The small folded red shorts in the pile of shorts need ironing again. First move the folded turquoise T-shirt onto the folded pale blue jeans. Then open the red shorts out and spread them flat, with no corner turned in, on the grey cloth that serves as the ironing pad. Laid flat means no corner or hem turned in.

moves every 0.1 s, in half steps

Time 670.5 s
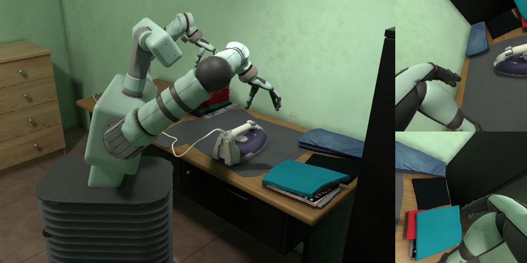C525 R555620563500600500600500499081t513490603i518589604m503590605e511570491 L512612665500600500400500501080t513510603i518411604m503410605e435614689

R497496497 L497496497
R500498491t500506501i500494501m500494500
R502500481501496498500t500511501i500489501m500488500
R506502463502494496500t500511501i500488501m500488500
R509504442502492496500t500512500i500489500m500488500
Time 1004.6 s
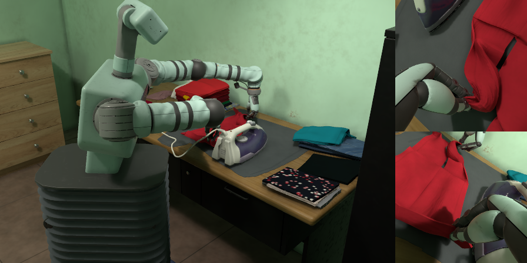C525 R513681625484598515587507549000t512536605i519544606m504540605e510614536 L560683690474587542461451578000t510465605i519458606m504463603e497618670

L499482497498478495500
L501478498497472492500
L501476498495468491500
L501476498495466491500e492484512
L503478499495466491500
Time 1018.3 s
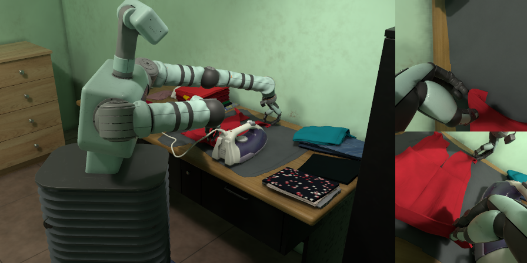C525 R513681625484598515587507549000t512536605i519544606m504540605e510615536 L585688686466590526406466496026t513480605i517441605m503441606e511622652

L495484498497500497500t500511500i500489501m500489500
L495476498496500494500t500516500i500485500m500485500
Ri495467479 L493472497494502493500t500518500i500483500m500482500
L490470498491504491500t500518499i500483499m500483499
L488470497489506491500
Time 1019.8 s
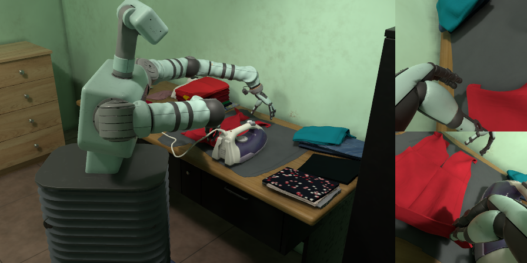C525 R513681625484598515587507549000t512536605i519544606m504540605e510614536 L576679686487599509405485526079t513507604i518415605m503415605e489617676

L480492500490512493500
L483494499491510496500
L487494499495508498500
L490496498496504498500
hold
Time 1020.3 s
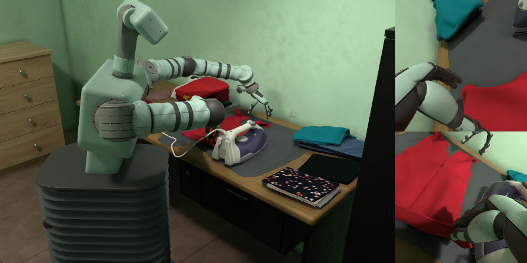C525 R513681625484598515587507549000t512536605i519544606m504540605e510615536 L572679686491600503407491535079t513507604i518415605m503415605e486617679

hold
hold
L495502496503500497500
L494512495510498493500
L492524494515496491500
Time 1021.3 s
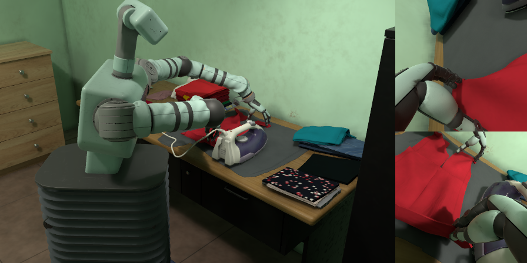C525 R513681625484598515587507549000t512536605i519544606m504540605e510615536 L571688686499599516405494530079t513507604i518415605m503415605e481618681

L503504497
L507498499
L511498501i500499500
L515498500
L515498500
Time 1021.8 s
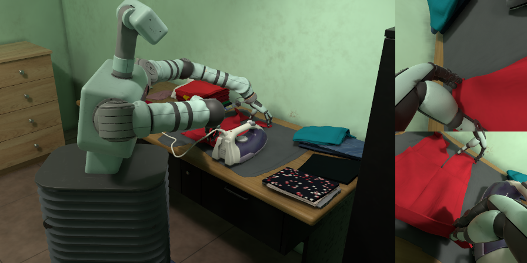C525 R513681625484598515587507549000t512536605i519544606m504540605e510615536 L574689686500599516405495530079t513507604i518416605m503415605e484620679

L513498500i500498500
L513498500
L513496500
L509494500
L504494500i500501500
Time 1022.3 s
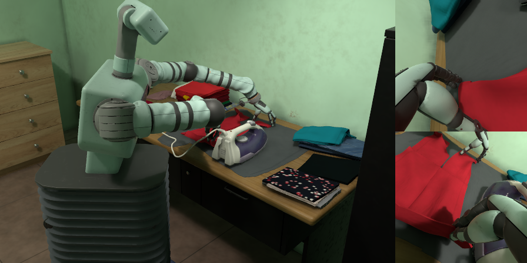C525 R513681625484598515587507549000t512536605i519544606m504540605e510615536 L578690686499599516405494530080t513507604i518414605m503415605e488622676

hold
hold
hold
L497488497500498500500t500495500i500505500m500506500
L497478497498496499500
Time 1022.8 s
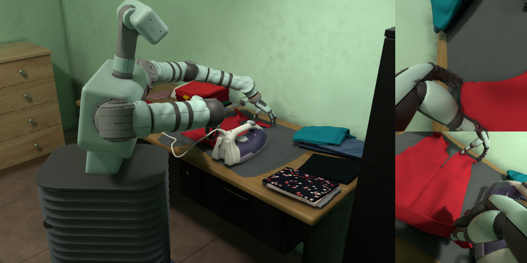C525 R513681625484598515587507549000t512536605i519544606m504540605e510615536 L579688686499599516405495529074t513505605i518417605m503418605e488622676

L496468498496492500500t500495500i500505500m500506501
L496462498496488500500t500496500i500504500
L494466499496482500500t500491501i500506501m500504500
L488476501494476499500t500498500i500502500m500501500
L483486503495470498500t500493500i500505500m500503499
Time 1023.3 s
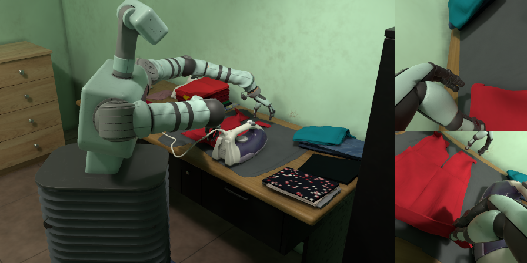C525 R513681625484598515587507549000t512536605i519544606m504540605e510615536 L577682687497599511401496513061t513497605i518424606m503423605e486617679

L481494502497468497500t500502499i500498499m500499500
L479496502497466497500
L479496503495466498500i500497500e490480507
L480496504495466498500
L481496502495466498500
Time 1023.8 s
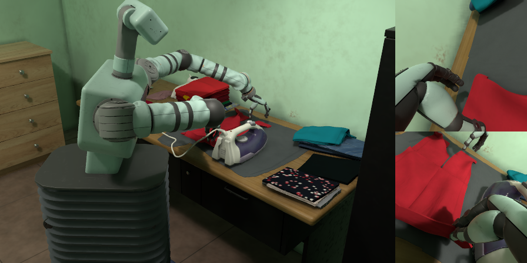C525 R513681625484598515587507549000t512536605i519544606m504540605e510615536 L572682688497600506402499481063t513499604i518422605m503422605e481611681

L479496503495466498500
L479496503495466496500
L480496504495466496500
L481498502495468498500
L482506501496474498500
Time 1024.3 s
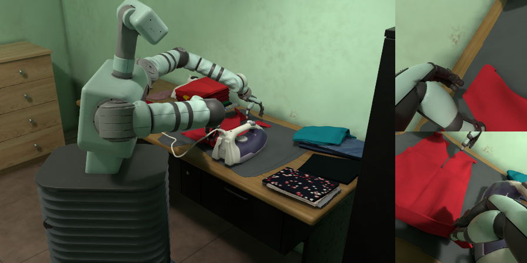C525 R513681625484598515587507549000t512536605i519544606m504540605e510615536 L567682690499600500412500452064t513499604i518422605m503422605e478609683

L485516500498480499500
L489526499
L494528499
Ri495467479 L496522498
L496514500500498500500
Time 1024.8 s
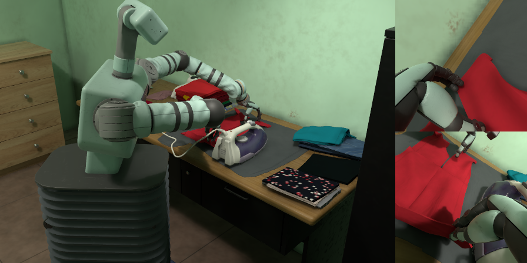C525 R513681625484598515587507549000t512536605i519544606m504540605e510615536 L566689690499600500416499446064t513499604i518422605m503422605e479612683

L493506501500496500500
L489502504501494498500
L487498509501490498500
L486498511500486500500
L485498513499486502500
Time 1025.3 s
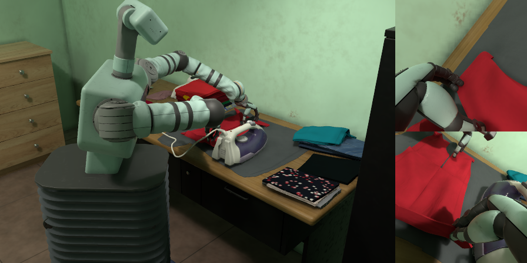C525 R513681625484598515587507549000t512536605i519544606m504540605e510615536 L563690693500600500421500439064t513499604i518422605m504422605e478612683

L486498511500488500500m500501500
L490498508500490500500
L491498505500492500500
L495498502
Lt499500501
hold
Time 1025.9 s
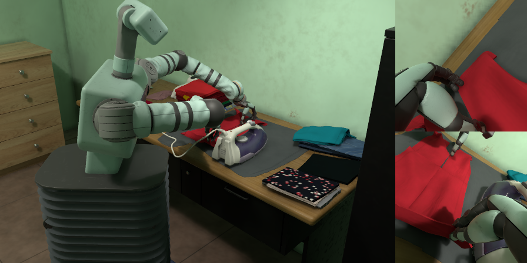C525 R513681625484598515587507549000t512536605i519544606m504540605e510615536 L562690695501600499425500434064t513499604i518422605m504423605e477612684

hold
Lt499500500
Lt499502500
Lt499496500i500504500m500502500
Lt500490500i500507500m500504500
Lt500485500i500510500m500506500
Lt500488500
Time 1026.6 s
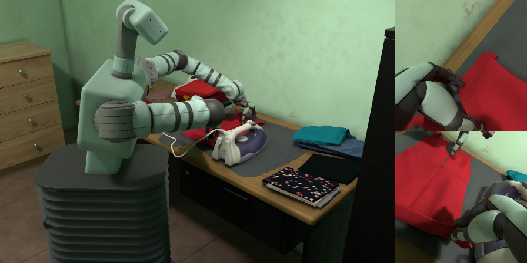C525 R513681625484598515587507549000t512536605i519544606m504540605e510615536 L562690695500600499425500434054t513493605i518427605m504426605e477612684

Lt500493499m500504500
Lm500504500
Lt499498499i500503500m500504500
Li500504500m500504500
Li500503500m500504500
hold
Lt500499500
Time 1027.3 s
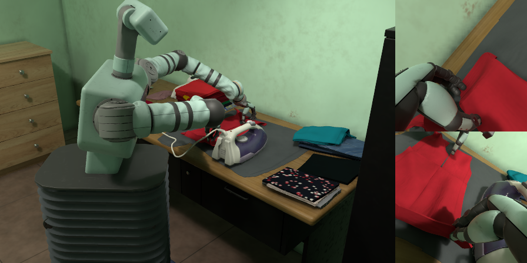C525 R513681625484598515587507549000t512536605i519544606m504540605e510615536 L562690695500600500425500434042t513488604i518433606m504434605e477612684

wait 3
Lt500501500i500499500m500499500
Lt500507500i500493500m500493500
L499498497t500511500i500488500m500488500
Lt499511500i500488500m499487500
Lt499510500i500490499m499489500
Lt500507500i500493499m499492500
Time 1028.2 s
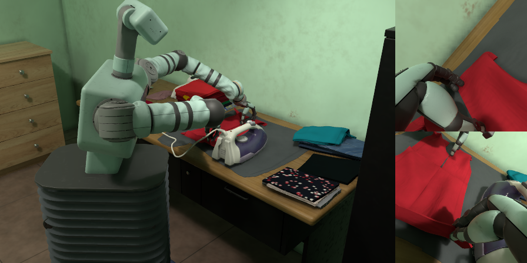C525 R513681625484598515587507549000t512536605i519544606m504540605e510615536 L562690695500600500425500434065t513500605i518422606m503422605e477612684

Lt500505499i500494499
hold
Lt500499500i500503500m500501500
Lt500491501i500509501m500504500
L501498498t501485501i499513501m500506500
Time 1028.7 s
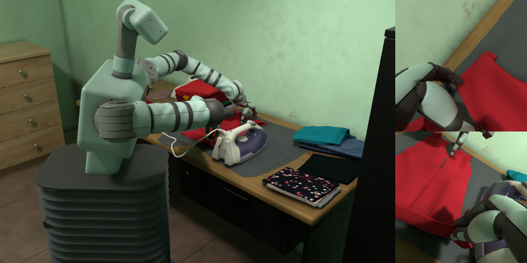C525 R513681625484598515587507549000t512536605i519544606m504540605e510615536 L562690695500600500425500434069t512502604i518420605m503420605e477612684

Lt500489501i500509501
L501498498t500494500i500505500m500504500
Li500503500m500503500
L499498497t500499500
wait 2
Lt501500500i500501500
hold
L499496497t500501500
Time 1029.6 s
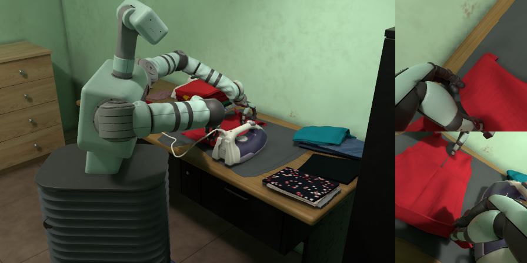C525 R513681625484598515587507549000t512536605i519544606m504540605e510615536 L562690695500600500425500434055t513494605i518428606m503426605e477612683

L499490497
L499482497500502500500
L498474499500504500500t500502500i500496500m500498501
L496472498500504500500t500506500i500492500m500494501
L497474497500504500500m500494500
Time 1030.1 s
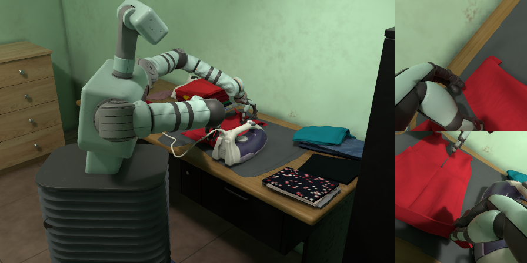C525 R513681625484598515587507549000t512536605i519544606m504540605e510615536 L562686695500600500424500435059t513497605i518425606m503424606e476610684

L499482497
hold
hold
hold
hold
L497494497500504500500t500501500m500501500
